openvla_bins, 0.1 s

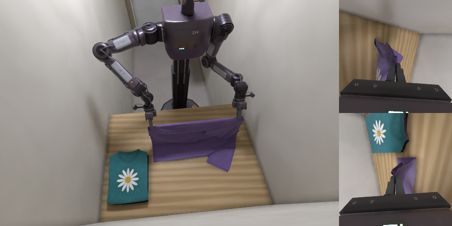R -123 92 1149, 9 92 38, -6 -38 92, 3. L 474 28 1164, 10 92 37, 7 37 -93, 3. Base. Camera 2075, -3 -50 -87

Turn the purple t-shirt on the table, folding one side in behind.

128 126 138 129 128 128 1 128 126 139 130 128 128 4 128 128 128
